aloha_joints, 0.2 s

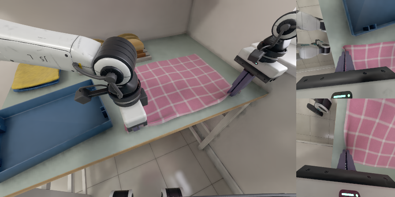R joints 117 61 -123 94 -76 78 -82, 483 -367 13, 4 4 -100, 94 34 5, 3. L joints 105 22 -100 119 -84 78 26, 343 32 14, 6 -4 -100, 94 34 4, 4. Torso joints 205. Base. Head -2 50. Camera 146 -3 390, 64 -2 -77, -4 -100 0
[1.829, 0.383, -1.743, 2.084, -1.462, 1.356, 0.456, 0.03, 2.043, 1.057, -2.141, 1.636, -1.330, 1.356, -1.430, 0.02, 0.205, 0.000, 0.000, 0.000, -0.038, 0.874]

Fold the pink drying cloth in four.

[1.828, 0.384, -1.749, 2.079, -1.472, 1.358, 0.449, 0.05, 2.036, 1.051, -2.138, 1.629, -1.330, 1.345, -1.430, 0.05, 0.205, 0.000, 0.000, 0.000, -0.038, 0.873]
